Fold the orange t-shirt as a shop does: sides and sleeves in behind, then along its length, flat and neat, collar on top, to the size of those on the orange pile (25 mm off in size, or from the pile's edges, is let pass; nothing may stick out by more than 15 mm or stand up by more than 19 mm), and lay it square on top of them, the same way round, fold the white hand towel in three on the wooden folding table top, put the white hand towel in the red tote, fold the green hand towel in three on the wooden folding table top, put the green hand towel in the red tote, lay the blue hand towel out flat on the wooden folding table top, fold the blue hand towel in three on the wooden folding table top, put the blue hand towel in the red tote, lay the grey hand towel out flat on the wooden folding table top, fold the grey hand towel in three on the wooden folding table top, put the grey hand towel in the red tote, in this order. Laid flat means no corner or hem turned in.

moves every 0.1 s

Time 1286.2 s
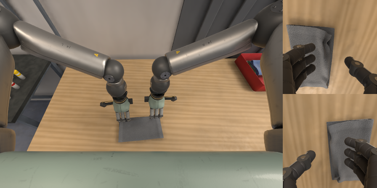C558 R519646317500600499507499400055t500463645i523536646m500535647r477536646e580534318 L477646314500600499492501600056t500538645i523464647m500464647r477465646e415534317 E500557

R500496498
hold
hold
R500504501 L499504496t500498500i500502500m500502500r500502500
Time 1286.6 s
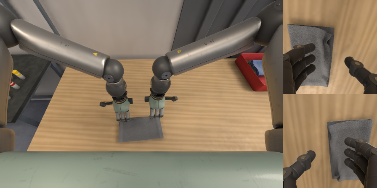C558 R519645317500600500507500400055t500463645i523536646m500535647r477536646e580534318 L477645313500600500492500600056t500538645i523464647m500464647r477465646e415534317 E500557

R501509503 L497508493t500495500i500505500m500505500r500505500
R502512504 L496512492
R502513505500499500500 L496513492t500495500i500505500m500505500r500505500
R502515506 L495515491t500495500i500504500m500504500r500504500e502510501
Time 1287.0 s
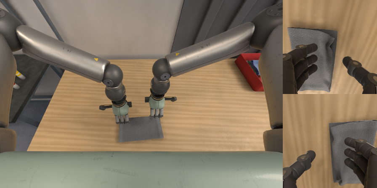C558 R519650319500600500508500400055t500463645i523536646m500535647r477536646e580537319 L475650311500600500492500600047t500533645i523469647m500469647r477469647e414538318 E500557

R502516506e497509502 L494516491t500498500i500501500m500501500r500501500
R502516506 L495515491t500494499i500503499m500503499r500503499
R502516506 L495516491t500498500i500501500m500501500r500501500
R502516505 L496516492t500497500i500502500m500502500r500502500
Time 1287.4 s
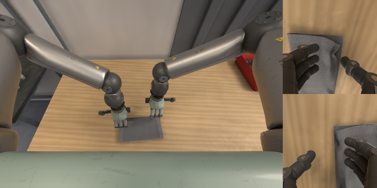C558 R520658322500600499508499400055t500463645i523536646m500535647r477536646e579542319 L473658307500600500492500600040t500529644i523472646m500472646r477472646e414543318 E500557

R502514505 L497515493t500500501i500500501m500500501r500500501
R502513504 L498513494
R501511504 L499510495t500501500
R500506501 L500505497
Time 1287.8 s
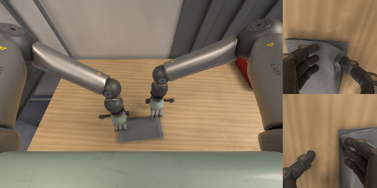C558 R521664324500600500508499400055t500463645i523536646m500535647r477536646e578546320 L472664305500600500492500600040t500529645i523472647m500472647r477472647e414547318 E500557

L500502498501500501500
R500499499 L500500499
L500499499500500500500i500500499
hold
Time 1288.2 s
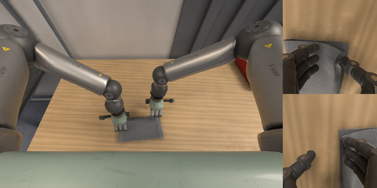C558 R521664324500600500508500400055t500463645i523536646m500535647r477536646e578546320 L472664305499600500492500600040t500529645i523472647m500472647r477472647e415548319 E500557

R500500499 L500500499
R500503498 L501504499
R501507497 L502508500
R501510497 L502510501
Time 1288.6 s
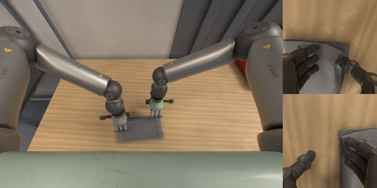C558 R521666324500600500508500400055t500463645i523536646m500535647r477536646e578548320 L472666305500600500492500600040t500529645i523472646m500472647r477472647e415549319 E500557

R501510497e502512500 L502509501500500499500e498512498
L501505500e495509498
R500501499 L500501499
L500499499500500500500
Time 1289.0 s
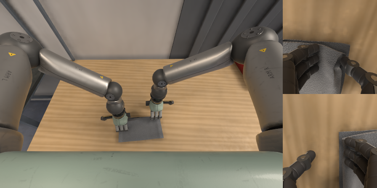C558 R521669324500600499508499400055t500463645i523536646m500535646r477536646e578550320 L473669306501600500492500600040t500530645i523472646m500472647r477472647e414553318 E500557

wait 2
Ri500500501
R500500499 L501500499
hold
L500500499
Rr500499501
L500500499
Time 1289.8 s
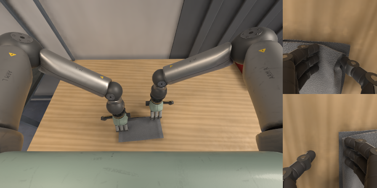C558 R521669324500600499508499400055t500463645i523536647m500536647r477536647e578551320 L473669306500600500492500600040t500530645i523472646m500472647r477472647e415553319 E500557

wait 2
Lt500502500i500499500m500499499r500498499
Ri500501500 L500500500t500505500i500495500m500494499r500495499
L500500502t500508500i500493500m500492500r500493500
Rr500499499 L500500502t500506500r500494500
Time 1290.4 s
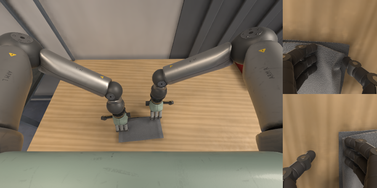C558 R521669324500600499508499400055t500463645i523536647m500536647r477536647e578551320 L473669306500600500492500600050t500535645i523467646m500467647r477467646e414553319 E500557

L500500502
Rr500499499 L500500502
Rr500499500 L500500502m500498500
hold
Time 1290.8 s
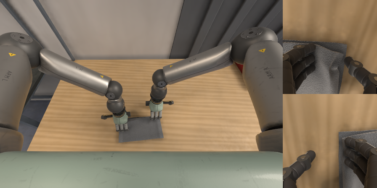C558 R521669324500600499508499400055t500463645i523536647m500536647r477536646e578551320 L472670307500600500492500600056t500537645i523465646m500464647r477465646e414553318 E500557

L500500500
Ri500500499
hold
Lm500501499
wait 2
Ri500500501 Lm500501500e506493502
Le510487504
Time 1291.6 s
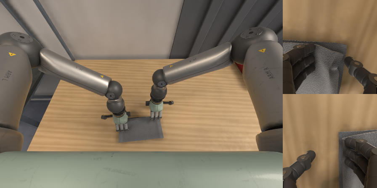C558 R521669324500600499508499400055t500463645i523536646m500536647r477536647e578550320 L473670307501600500492500600056t500537645i523465646m500464646r477464646e415552319 E500557

Rr500498500 Le514483504
R500496499 L500495499m500501501
R500492499 L500490499
R500487498501501501500r500499500 L500487499
